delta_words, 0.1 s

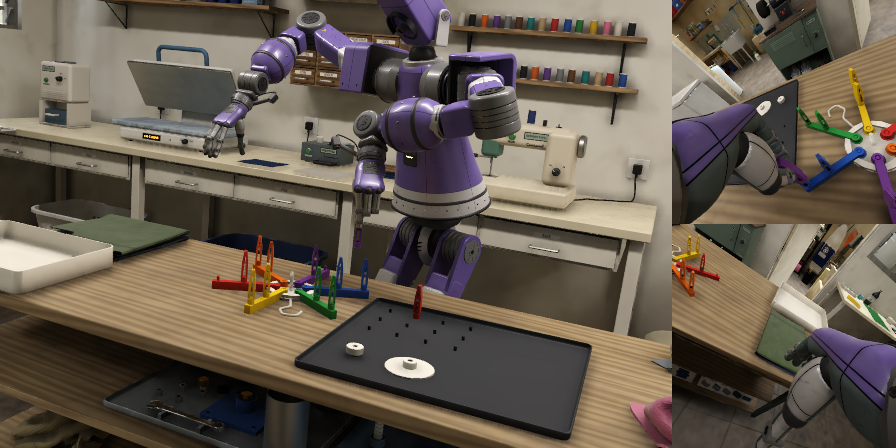R -280 267 2002, 0 100 0, -56 0 -83, 96, tips 15 -12 123, 21 106 124, 4 106 125, -13 107 122. L 81 329 1502, 0 100 -1, -1 1 100, 0, tips 14 -34 124, 16 -55 125, 6 -45 63, -10 -38 59. Base. Camera 489, 2 22 98, 100 -9 0

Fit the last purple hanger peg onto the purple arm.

R right 0 tipaway 0 L left 31 down 6 away 51 ccw 4 close 1t506469486i506531483m500500500r500500499 B500500500
